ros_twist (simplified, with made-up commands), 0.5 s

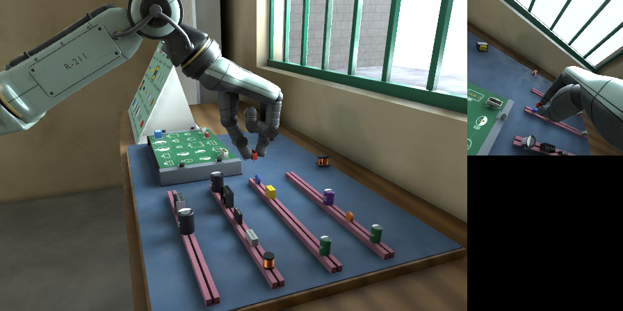R 691 20 93, 9 1 -100, 100 0 9, 0, tips 19 43 149, 22 68 151, 8 53 78, -13 51 69. Base. Camera 551 -527 291, 18 92 -35, 98 -19 -2

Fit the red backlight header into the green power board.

twist: {linear: {x: -0.203, y: 0.114, z: -0.003}, angular: {x: 0.01, y: 0.00, z: -0.01}}
gripper: {position: 0.000}
thumb: {thumb_x: 0.000, thumb_y: 0.000, thumb_z: 0.000}
index: {index_x: 0.000, index_y: 0.000, index_z: 0.000}
middle: {middle_x: 0.000, middle_y: 0.000, middle_z: 0.000}
ring: {ring_x: 0.000, ring_y: 0.000, ring_z: 0.000}
cmd_vel: {linear: {x: 0.000, y: 0.000}, angular: {z: 0.000}}
